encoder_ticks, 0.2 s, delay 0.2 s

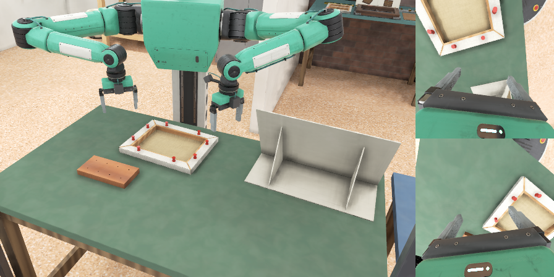R joints 89 51 -97 132 -96 85 -124, 414 -189 128, 0 0 -100, -44 90 0, 110. L joints 111 50 -119 120 -85 72 -67, 494 234 148, 0 0 -100, -73 68 0, 110. Torso joints 640. Base. Camera 1605 290 784, -84 -9 -54, -13 99 3
3061,2632,946,3555,959,3012,633,110,3313,2621,691,3415,1081,2872,1285,110,640,0,0,2048

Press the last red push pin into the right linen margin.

done
